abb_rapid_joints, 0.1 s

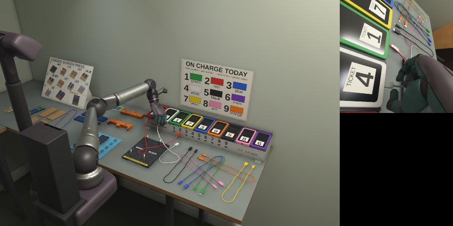R joints -32 79 -87 52 45 101 83, 630 -25 889, -12 10 -99, -36 -93 -5, 7, tips 18 31 107, 18 62 108, 6 44 74, -10 40 66, -22 39 60. Torso joints 595. Base. Camera -621 -797 1802, 76 42 -49, 49 -87 0
MoveAbsJ [-32.0,79.2,-87.0,51.6,44.8,101.3,83.5], vmax, fine, tool0;
g_MoveTo 6.5;
Set_thumb [17.7,31.3,106.6];
Set_index [17.8,62.0,107.8];
Set_middle [6.2,43.6,74.3];
Set_ring [-10.1,40.4,66.1];
Set_little [-21.6,38.8,59.6];
Set_torso [594.9];
Set_base [0.0,0.0,0.0];

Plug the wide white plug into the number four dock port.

MoveAbsJ [-32.4,79.3,-87.3,52.1,44.6,100.9,83.6], vmax, fine, tool0;
g_MoveTo 5.8;
Set_thumb [17.3,31.9,106.7];
Set_index [17.7,61.7,107.7];
Set_middle [6.1,43.9,74.7];
Set_little [-20.9,38.9,58.9];
Set_base [0.1,0.0,0.0];
